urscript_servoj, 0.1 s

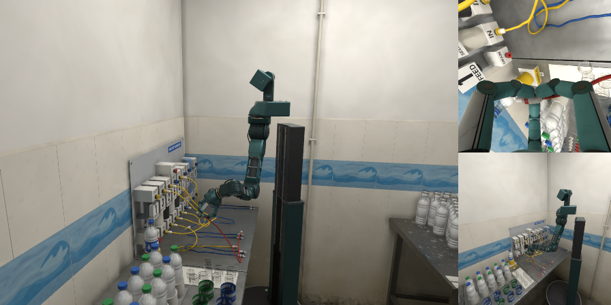R joints -53 14 103 -70 -107 -82, 452 215 239, 55 -8 -83, -35 88 -32, 10, tips 0 -9 134, 9 5 135, -18 10 136. Torso joints 827. Base. Camera 626 1584 849, -22 -95 -20, -97 22 1
servoj([-0.9295, 0.2460, 1.8026, -1.2196, -1.8742, -1.4371])
rq_move(237)
set_thumb([0.000, -0.009, 0.134])
set_index([0.009, 0.005, 0.135])
set_middle([-0.018, 0.010, 0.136])
set_torso([0.827])
set_base([0.000, 0.000, 0.0000])

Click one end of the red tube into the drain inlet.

servoj([-0.9371, 0.2383, 1.8244, -1.2233, -1.8858, -1.4447])
rq_move(255)
set_thumb([0.000, 0.003, 0.123])
set_index([-0.010, -0.006, 0.116])
set_middle([0.009, -0.005, 0.115])
set_base([0.041, 0.000, -0.0052])
